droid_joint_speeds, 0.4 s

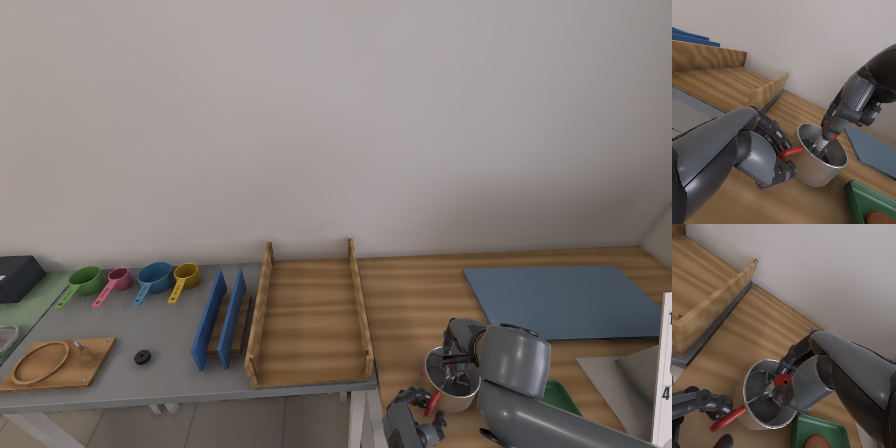R joints 23 68 -55 133 17 -71 79, 484 -180 92, 1 1 -100, 100 -7 1, 16, tips 16 30 123, 25 62 124, 6 65 124, -14 42 56. L joints 12 13 -80 94 -53 -73 161, 415 -137 44, 57 -65 -50, -75 -66 1, 18, tips 17 -30 123, 25 -64 125, 6 -64 124, -13 -40 67. Torso joints 719. Base. Camera 137 9 650, 81 8 -59, 10 -99 0

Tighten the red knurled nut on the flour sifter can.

[0.11, -0.55, -0.03, -0.19, -0.13, -1.07, 0.84, 0.99, 0.000, 0.000, 0.000, 0.000, 0.000, 0.000, 0.000, 0.000, 0.000, 0.000, 0.000, 0.000, 0.00, 0.00, 0.00, 0.00, 0.00, 0.00, 0.00, 0.81, 0.000, 0.000, 0.000, 0.000, 0.000, 0.000, 0.000, 0.000, 0.000, 0.000, 0.000, 0.000, 0.000, 0.000, 0.000, 0.000]
